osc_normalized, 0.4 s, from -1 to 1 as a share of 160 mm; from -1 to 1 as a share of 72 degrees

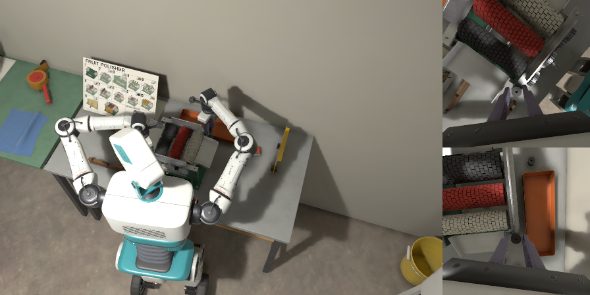R 559 -148 154, 0 -1 -100, 92 -38 0, 34. L 375 123 153, 0 0 -100, -80 -60 0, 34. Base. Camera -559 -346 1832, 52 6 -85, 15 -99 2

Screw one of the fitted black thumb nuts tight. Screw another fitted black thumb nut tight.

[0.000, -0.003, 0.002, 0.002, 0.005, 0.628, 0.47, -0.003, -0.001, 0.000, 0.000, 0.001, 0.625, 0.47, 0.000, 0.000, 0.000]
